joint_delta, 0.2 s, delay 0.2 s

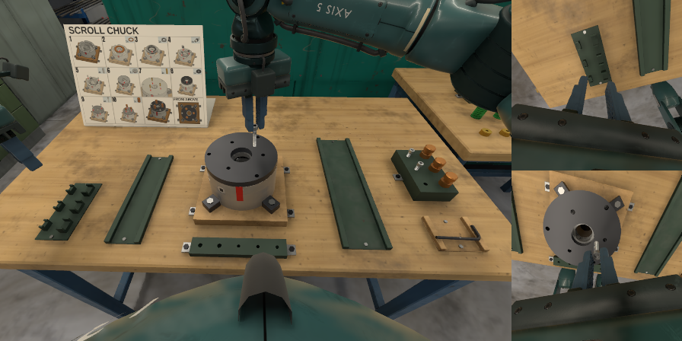R joints 101 8 -87 76 -80 97 -137, 479 14 1069, -1 -1 -100, 43 -90 0, 12. L joints 80 79 -69 101 -90 101 -8, 409 443 1027, 1 0 -100, -49 -87 -1, 29. Torso joints 404. Base. Head 2 47. Camera 109 2 1331, 68 2 -73, 3 -100 0

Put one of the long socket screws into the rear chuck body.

R496326504316484497344488 L500500500500501500500500 B500500500
